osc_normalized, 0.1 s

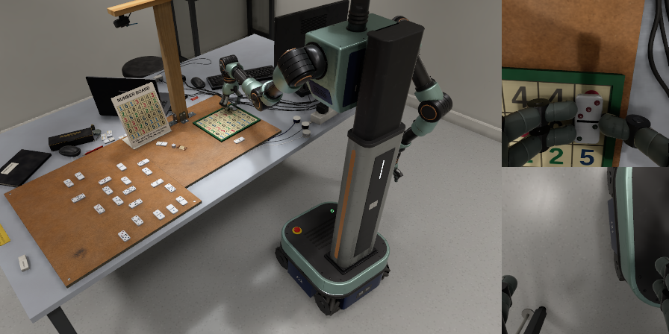R 3 -310 447, 0 0 -100, 9 100 0, 126, tips 0 -75 146, 12 74 147, -12 74 147. L 613 182 763, 0 0 -100, 18 -98 0, 17, tips 0 20 130, 12 -15 131, -12 -15 131. Base. Camera -864 1012 1793, 65 -41 -64, -55 -83 -3

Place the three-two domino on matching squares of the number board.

[0.000, 0.000, 0.000, 0.000, 0.000, 0.000, -1.00, 0.000, 0.000, 0.000, 0.000, 0.000, 0.000, 0.000, 0.000, 0.000, -0.001, 0.000, 0.003, 0.000, 0.000, 0.000, 0.77, 0.000, 0.007, 0.007, 0.000, -0.017, 0.012, 0.000, -0.018, 0.012, 0.000, 0.000, 0.000]
